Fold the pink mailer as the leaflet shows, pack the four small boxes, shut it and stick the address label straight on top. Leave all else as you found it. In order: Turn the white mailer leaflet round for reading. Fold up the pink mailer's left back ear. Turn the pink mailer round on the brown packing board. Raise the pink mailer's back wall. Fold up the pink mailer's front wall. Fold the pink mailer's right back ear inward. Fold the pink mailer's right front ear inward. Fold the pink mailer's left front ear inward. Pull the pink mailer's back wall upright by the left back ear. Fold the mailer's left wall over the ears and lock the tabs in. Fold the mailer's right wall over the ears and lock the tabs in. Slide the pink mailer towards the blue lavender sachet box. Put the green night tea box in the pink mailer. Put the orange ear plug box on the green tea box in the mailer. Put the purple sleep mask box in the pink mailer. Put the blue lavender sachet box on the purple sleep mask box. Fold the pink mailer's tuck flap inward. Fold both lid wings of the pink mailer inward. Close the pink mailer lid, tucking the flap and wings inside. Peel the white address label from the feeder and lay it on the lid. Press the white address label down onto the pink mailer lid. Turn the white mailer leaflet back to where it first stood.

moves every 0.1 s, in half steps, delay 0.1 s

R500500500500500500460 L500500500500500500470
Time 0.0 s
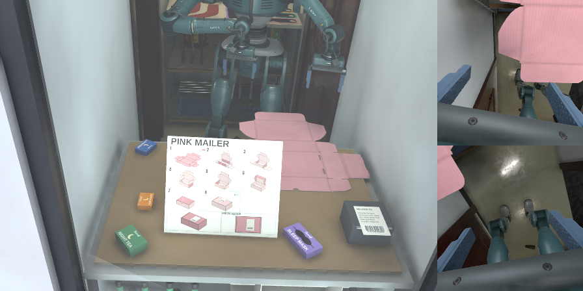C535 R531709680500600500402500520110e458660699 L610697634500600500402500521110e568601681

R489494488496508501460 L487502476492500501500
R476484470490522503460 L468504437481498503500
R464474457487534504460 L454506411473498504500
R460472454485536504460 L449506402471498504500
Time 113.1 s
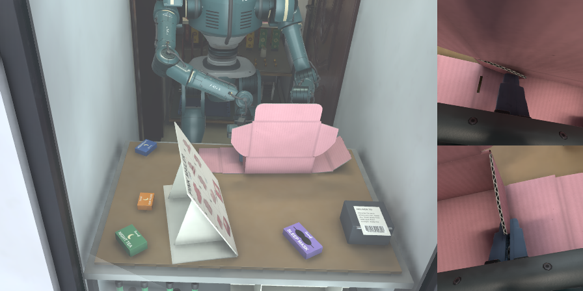C535 R531738568503587451400499491003e461664609 L578726559503590457400500494000e596698652

R494532500 L532448558485500493500
L551482577478500491500
L563504585475502488500
L565508586475502488500
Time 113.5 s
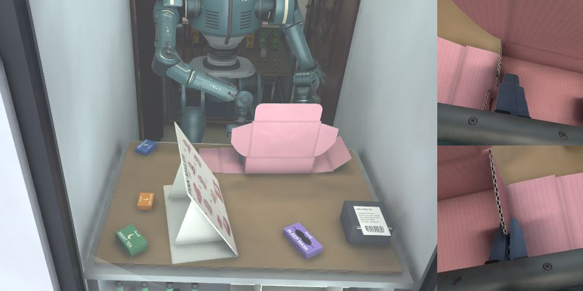C535 R532738568503587452400499491003e461664609 L586717572507584446400504494000e604700663

L563510585473502487500
L562508587473502487500
L563508585473502487500
L561510585475502488500e517460650
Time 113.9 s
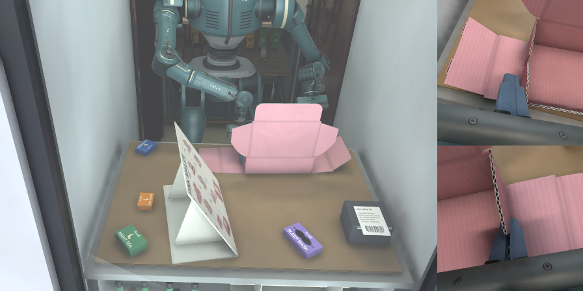C535 R532738568503587452400499491003e461664609 L598718590513570430401512495000e616699692

L550530573478502489500e493464632
L539546556482500490500
L524540531
L510518509497500497500
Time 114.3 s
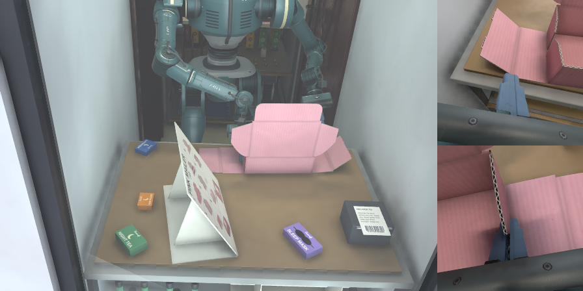C535 R532738568503587452400499491003e461664609 L608724605516558420402518493000e616692720

hold
hold
hold
Le480514504
Le458526507
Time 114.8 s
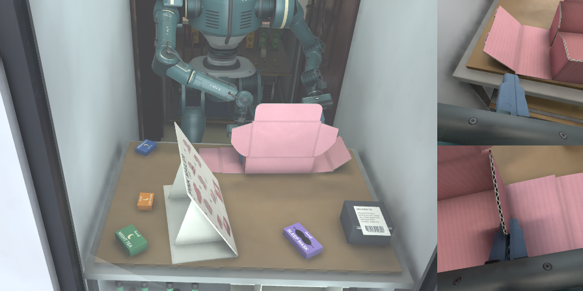C535 R532738568503587452400499491003e461664609 L608725605517557420402519494000e615692722

Le443532507
Le442532505
Le442530503
hold
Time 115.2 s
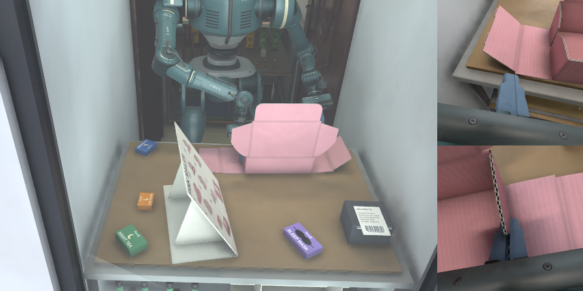C535 R532738568503587452400499491003e461664609 L608725605517557420402519494000e605697724

hold
Le494504500
hold
hold
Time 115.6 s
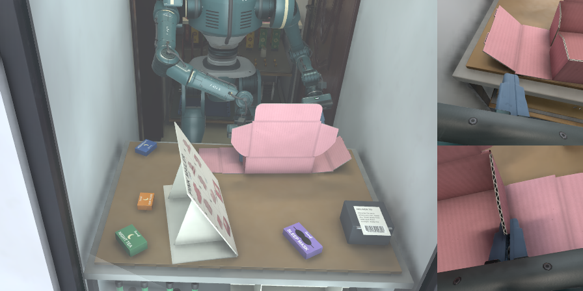C535 R532738568503587452400499491003e461664609 L608725605517557420402519494000e600700724

R494532500497498495500 L499502497502500501500
R494530500497498489500
R494530500497498484500 L499502497502498501500
R494530500497498482500 L499508496
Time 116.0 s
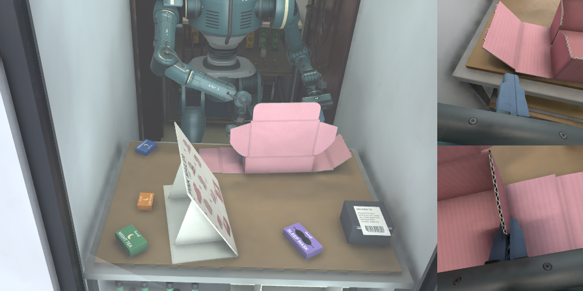C535 R531738568507587452400503491003e459664609 L608725605516558420402519494000e600700724

R494528500497498482500 L504538482
R494528500499498485500e475512507 L507566466
R494528500497498491500 L506552449
L504520442
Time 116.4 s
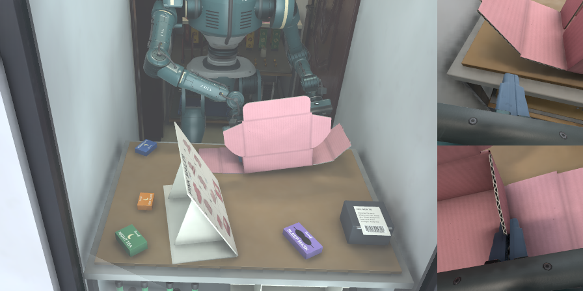C535 R531738568518586452402515492003e453665609 L609732602517558420402519493000e598702720

L505504439
L504498442
R494528500496498505500 L497478463501502504500
R494528500497498510500 L492460485499502508500
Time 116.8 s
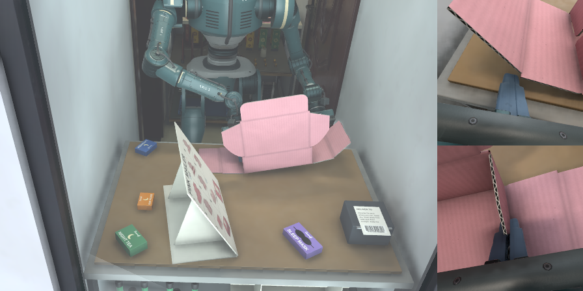C535 R531738568519586452402517492003e452665609 L610734590517558420402519493000e599706709

R496530501496498513500 L486464498498500512500
R496530499496498518500 L482476496500500515500
R496530499495498522500 L481486494505500518500
R496532499495500522500 L487488489511498518500
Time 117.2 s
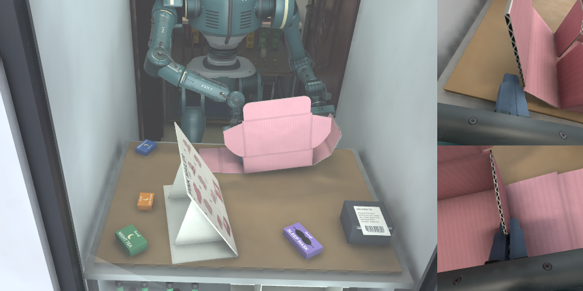C535 R531738568515587452401512491003e454664609 L607727589512559420401511493000e601706707

R496532499496500518500 L497488484520498515500
R496532499496498513500 L503482476529500514500
R496532499497498510500 L504474468530500510500
L497466463530500505500
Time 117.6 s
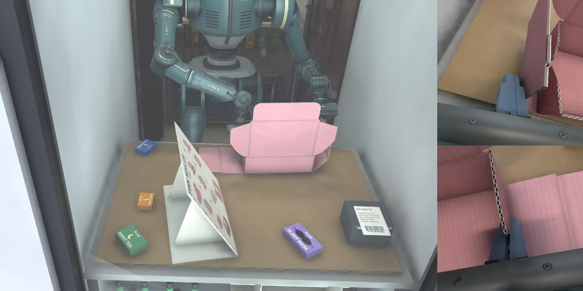C535 R531738568504587452400500491003e460664609 L606724586506570428400501493000e605705697

L484460464527500502500
L474460462525500502500
L468464462521500500500
L465470466518500502500
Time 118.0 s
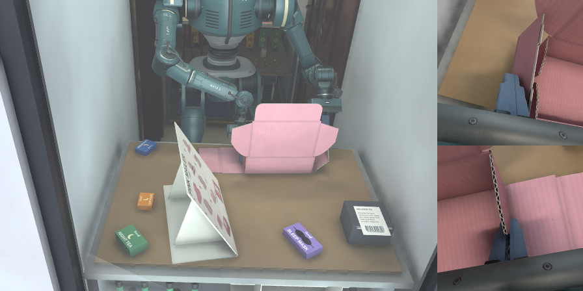C535 R532738568503587452400499491003e461664609 L603715579504582443400500493000e609702678

L476482478
hold
hold
hold
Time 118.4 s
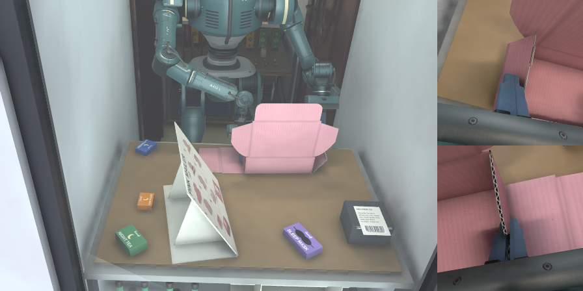C535 R532738568503587452400499491003e461664609 L599711575504586450400500492000e607700667

L489502494502502501510
L478500491502500501519
L471500491
L471504491500500500520
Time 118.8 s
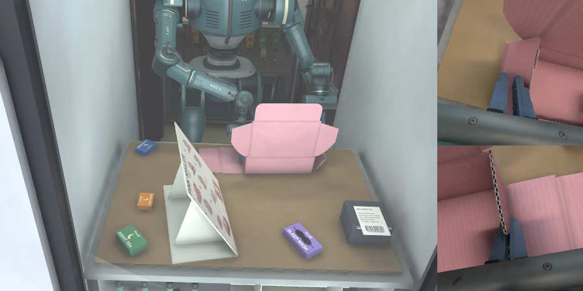C535 R532738568503587452400499491003e461664609 L596710574504587450400500492013e606700665

L471508491
L471510491502500501511
L473512491
L475514492
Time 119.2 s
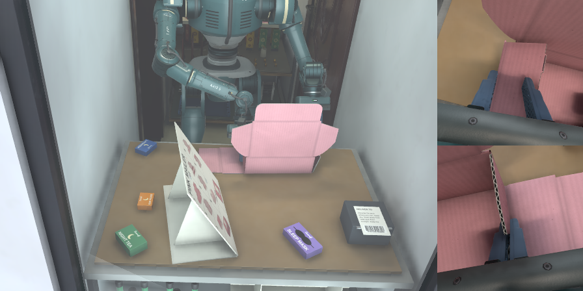C535 R532738568503587452400499491003e461664609 L590711573503587451400500493038e603701664

L485510493
hold
L501504496
hold
L501506496500500500510
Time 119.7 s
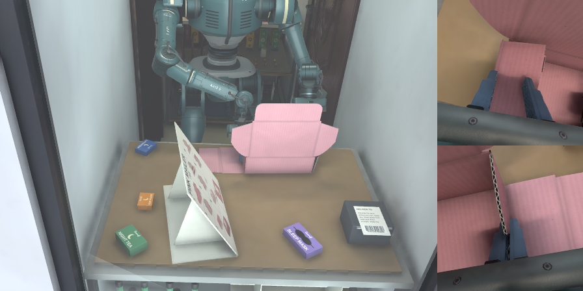C535 R532738568503587452400499491003e461664609 L587712573503587451400500493038e601701663

L503510497
L505518497500500500515
L508522496
L508522496500500500511
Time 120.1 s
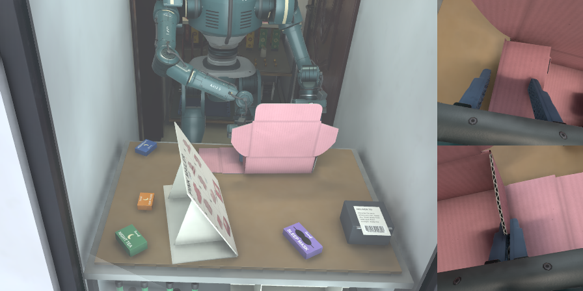C535 R532738568503587452400499491003e461664609 L588714573503587450400500493056e601702664

L507522498
L505524497502500501508
L501526496
L497526497500500500497
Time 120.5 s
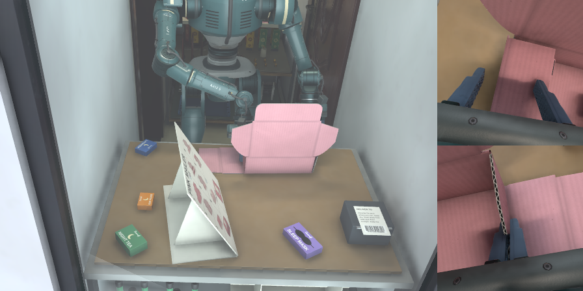C535 R532738568503587452400499491003e461664609 L589718573503587451400499493073e602702666

L495526496
L495524496503500499490
L495520496
L497518497501500498494
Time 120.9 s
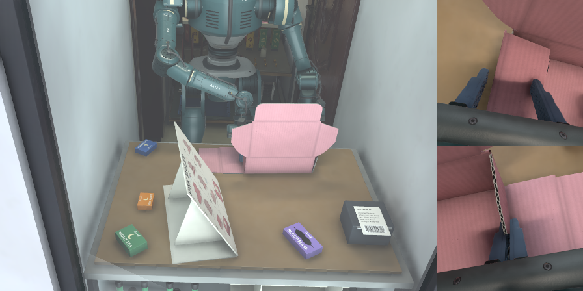C535 R532738568503587452400499491003e461664609 L587722573503587450400500493062e601703667

L493520496
L495520496
L495516496502500501500
hold
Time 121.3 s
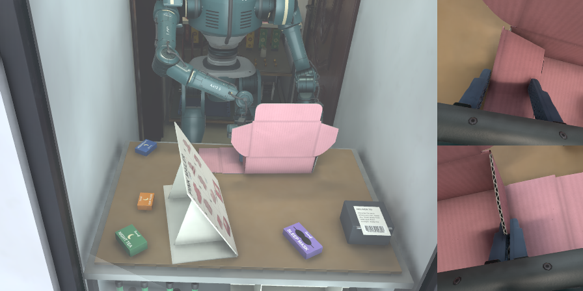C535 R532738568503587452400499491003e461664609 L586724572503586450400500493056e600704668

L501508498
hold
R496534501 L503508499503500499492
R496540501 L505522497
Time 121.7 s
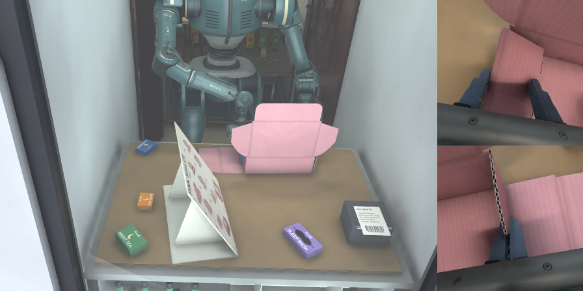C535 R532738568503587452400499491003e461664609 L586725572503586450400499493056e600704668

R495544503 L507538498
R495546503 L505548497500500500505
L503548497500500500490
L507536498
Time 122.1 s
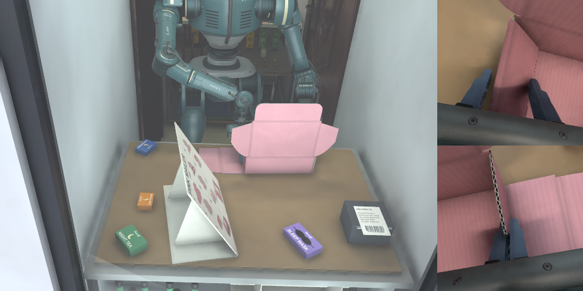C535 R532738568503587452400499491003e461664609 L587731573503587450400500493053e599705670

L514518496503500499475
L520506496507500490500
L520500496512498481490
L522500497514498477500
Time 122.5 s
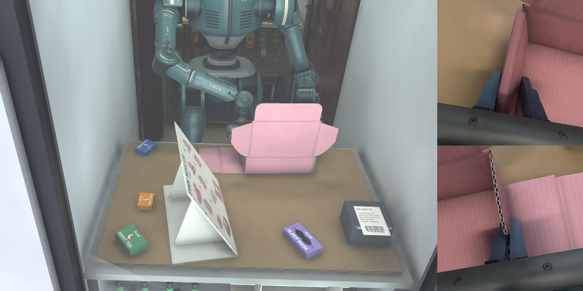C535 R532738568504587452400499491003e461664609 L588735573506588453400503494028e600705670

L528502496514498475500
L530502497510498480500
L532502498
L530502497
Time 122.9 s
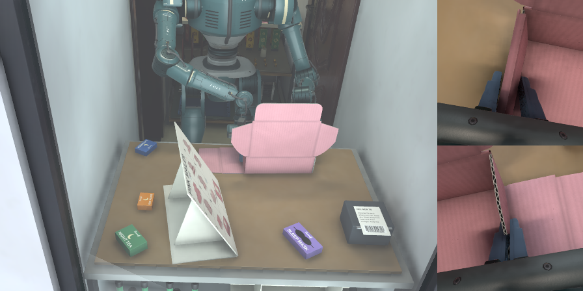C535 R532738568503587452400499491003e461664609 L591734573516590459401515494026e600703666

hold
hold
hold
L520504496
L526506498499498496500
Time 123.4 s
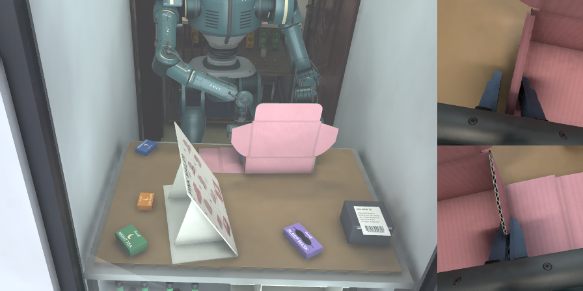C535 R532738568503587452400499491003e461664609 L592734573517590459401515494026e601703666

L527512496495498496500
L526520498489498494500
L527526496483500493500
L528530496482500492500
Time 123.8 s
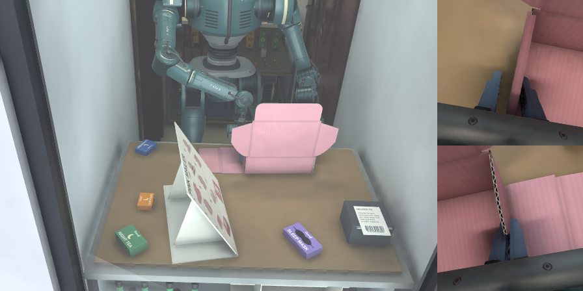C535 R532738568503587452400499491003e461664609 L593734573515588455401514494027e601703669

L530530499483500493500
L530530499488498492500
L525532500492498491500
R495546503 L519528500
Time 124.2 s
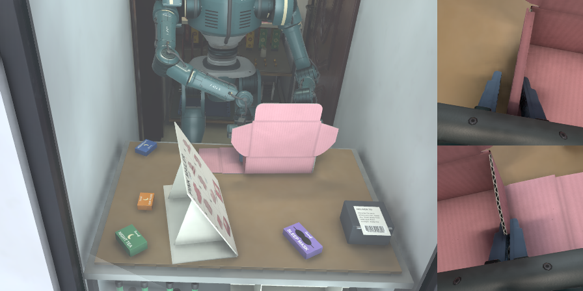C535 R532738568503587452400499491003e462664609 L593736573515582445401514494027e602705674

L508514501500498494500
L498498499506496495473
L494496498505496504500
L497500495502496513500
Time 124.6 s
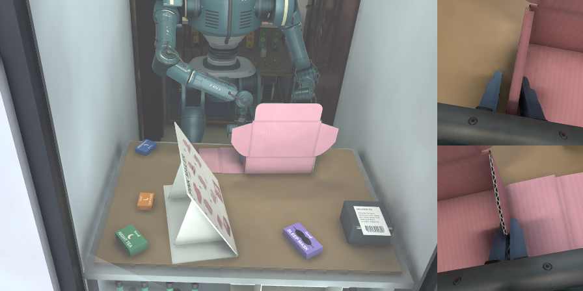C535 R532738568503587452400499491003e461664609 L592735573515584448401514495020e601705673

L498504493502498520500
L497510495505496516500
L498508493504496508500
hold
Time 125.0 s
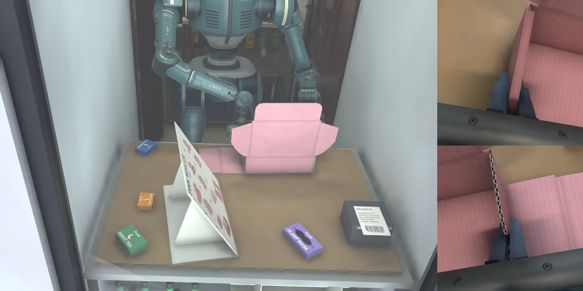C535 R532738568503587452400499491003e461664609 L590735573504586449400501494009e601705673

L498502493
hold
L498504493
L499514497
R495542503497498501521 L498526499
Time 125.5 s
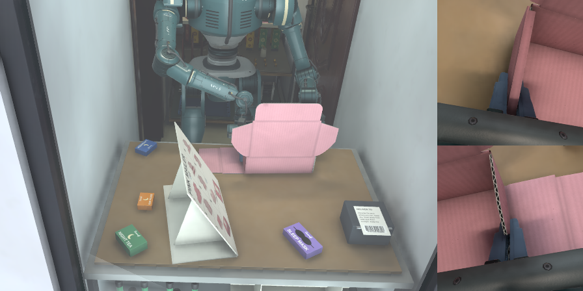C535 R532738568503587452400499491003e461664609 L590736573504586449400500493009e601705673

R491526501498500499500 L500528500
R490504499499502497533e486496498
R504486493499502496500e496486494
R524468485499500497500
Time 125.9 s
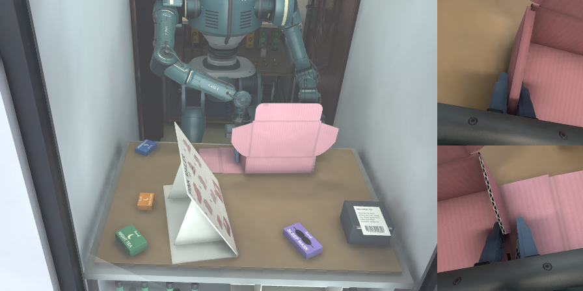C535 R530738568503588453400500492025e459663608 L590736573504586450400501493009e601705673

R529456480502500501500
R533460481504500501500
R548476482
R564494478
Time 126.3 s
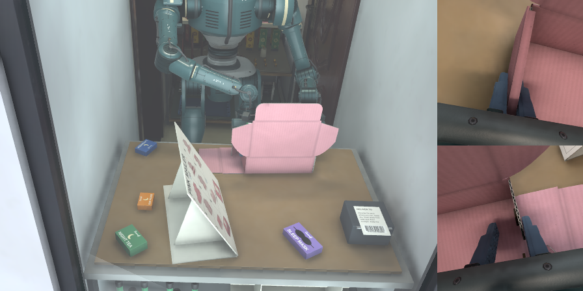C535 R536729565504589454400500493036e463659607 L590736573504586449400500493009e601705673

R560502463
R546504449
R525504462
R510504482
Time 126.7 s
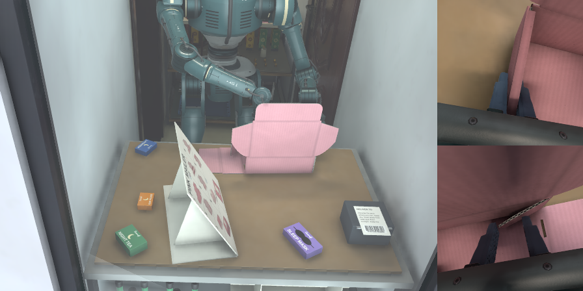C535 R547729557503589454400500493036e477660610 L590736573504586449400500493009e601705673

hold
hold
R496466520500500500464e476474484
R485432546
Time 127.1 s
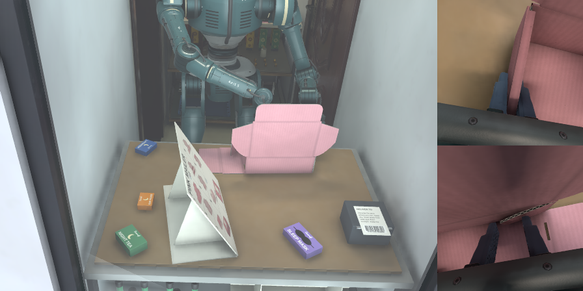C535 R547729557503589454400500493036e479660611 L590736573504586449400500493009e601705673

R457442564502500501500
R426476567506500500500
R409494568508500501500
R405498568e396492496
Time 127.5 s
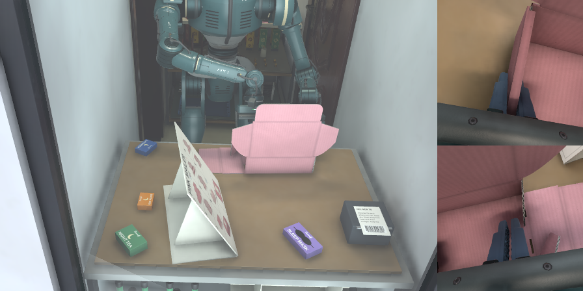C535 R537718570504590456400501492001e465654606 L590736573504586449400500493009e601705673

R404502570506500502500e400492504
R409512568508500502500e408498511
R435548546e441518515
R469580519504502501500e479536514
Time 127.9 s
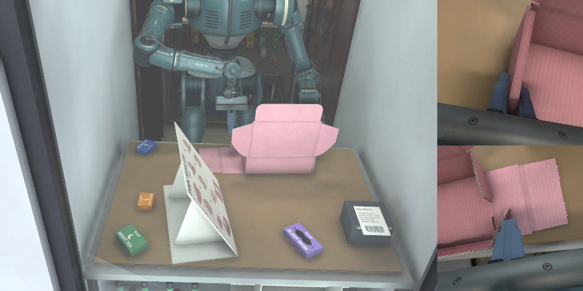C535 R518719584504591459400500492000e445653606 L590736573504586449400500493009e601705673

R507564483e515530505
R535526455502500501500e539510496
R558502449
R570498464
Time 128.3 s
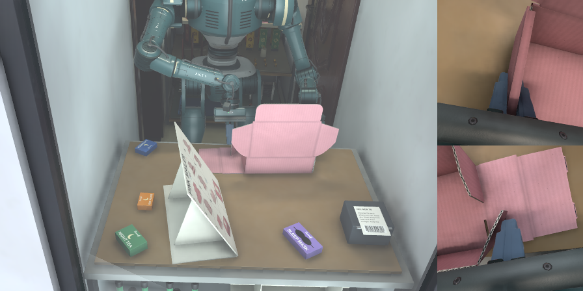C535 R521729580503592460400500493000e446658607 L590736573504586449400500493009e601705673

R576500491
R576502512
R566504538e560506504
R551506552
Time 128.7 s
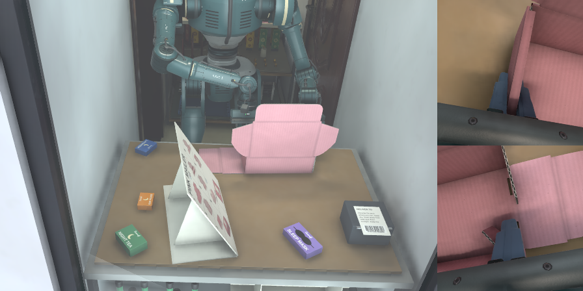C535 R536728579503592460400500493000e460660607 L590736573504586449400500493009e601705673

R530506539
hold
hold
hold
R497464495500500500500
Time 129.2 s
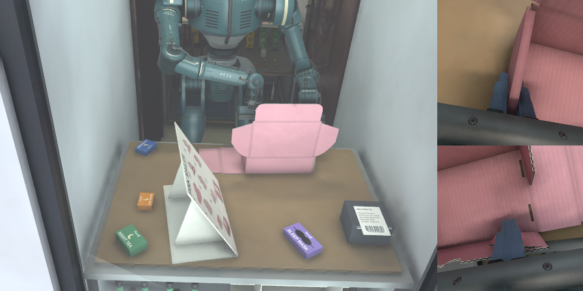C535 R541729586503591460400500493000e466660608 L590736573504586449400500494009e601704673

R485428493495498503500
R451442501482498505500e459460485
R417486517470498509500
R400510525465498512500
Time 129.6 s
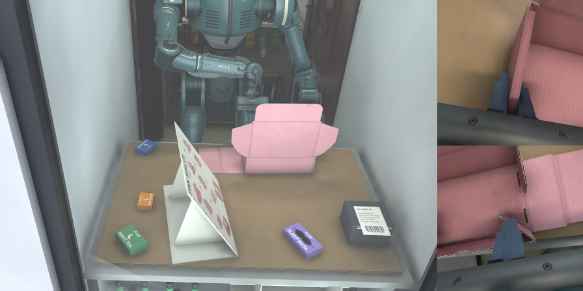C535 R537719586502589455400498492000e462655606 L590736573503586449400500494009e601705673

R399512527463496511500
R400512529463496511500e448504504
R400512529465498512500e456508507
R407520527467498511500e463516509
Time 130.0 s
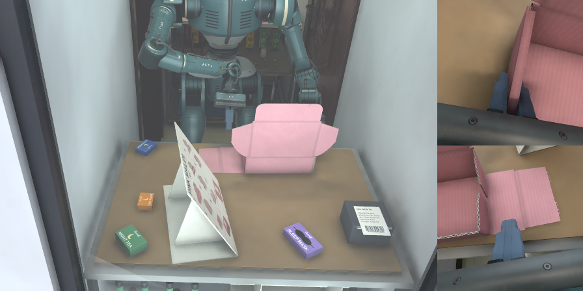C535 R515720592498574433401489491000e449655606 L590736573504586449400500494009e601705673

R419530524472498510500e473524512
R451522514482498505500
R484510503493500502500
hold
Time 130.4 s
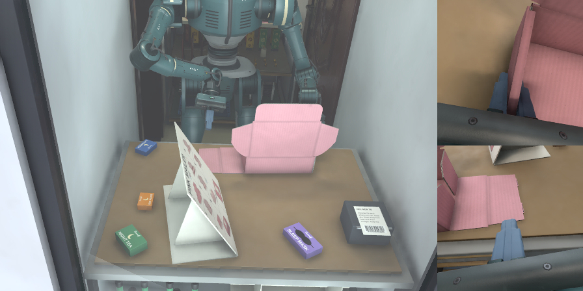C535 R499724597496559419402482492000e443659608 L590736573504586449400500494009e601704673

hold
L499528502503498509500
L501526503503498516500
L501524503502498520500
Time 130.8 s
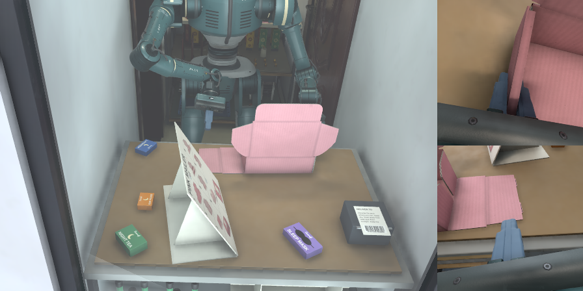C535 R499725597495558419402481493000e443659608 L590736573502586449400499494009e601704673

R502506494 L501524503502498520500
R500536479 L503522503502498520500
R499566464e504522506 L503520503503498518500
R499552451e506508502
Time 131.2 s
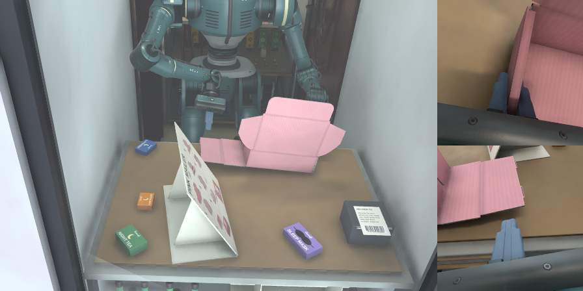C535 R499727596495558419402481493000e443660609 L591735573490585449401485494009e602704675

R503522444 L499520504503498503500
R507504439
R506500443 L499520504503498499500
R509478465500500494500 L499520504504498495500
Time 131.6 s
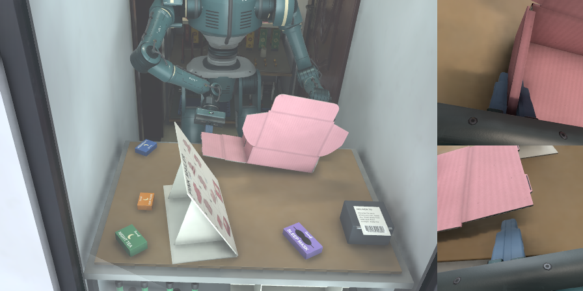C535 R499734585495558419402481493000e443660609 L591735573487585448402481494009e603704675

R512456487502500488500e487470494 L497520503504498489500
R519458500503500484500 L497520503505498485500
R526472498502500482500 L497520503504498482500
R530482493507500483500 L497522503504498480500
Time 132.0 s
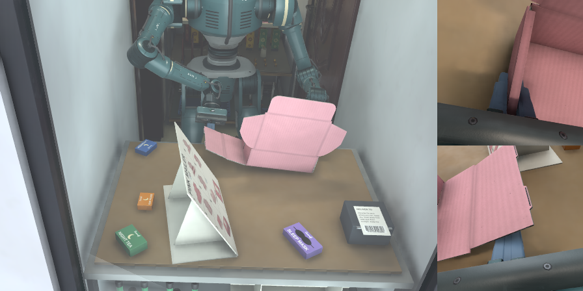C535 R502728581499559419401488493000e441655608 L591735573492586449401487493009e602705674

R526486485515500486500 L497522503504498482500
R517482474526500491500 L497522503504498487500
R510478463533500496500e483452495
R518464457535500501500e497444491
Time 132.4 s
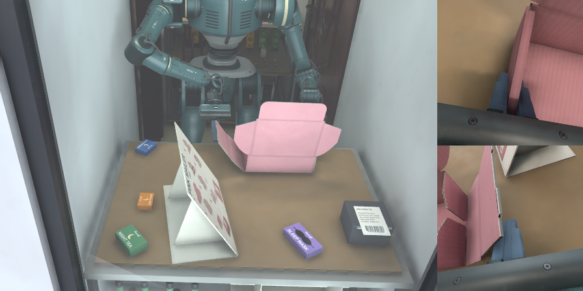C535 R507724578505567426400499492000e438652607 L591736573502586449400498493009e601705673

R534454458537500501500e516446488
R551452466535500503500e536452486
R553456471527500502500
R536474484516500501500
